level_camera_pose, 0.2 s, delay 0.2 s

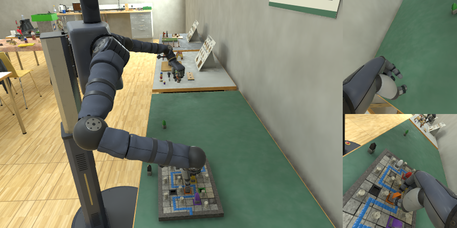R 38 664 724, 1 100 2, -2 -2 100, 3, tips 15 34 124, 16 58 126, 7 45 63, -10 42 56, -22 42 51. L 23 590 1666, 0 100 0, -70 0 71, 8, tips 15 -30 124, 15 -64 126, 6 -43 74, -10 -40 66, -21 -39 60. Base. Camera 732, -2 46 89, 100 3 0
R510666431501600502498498600003t500500500i500500500m500500500r500500500l500500500 L506647666500600500430500571008t500500500i500500500m500500500r500500500l500500500 B500500500

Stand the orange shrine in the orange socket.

R510668431501600502498498600000t502518494i503483493m500499500l501500500
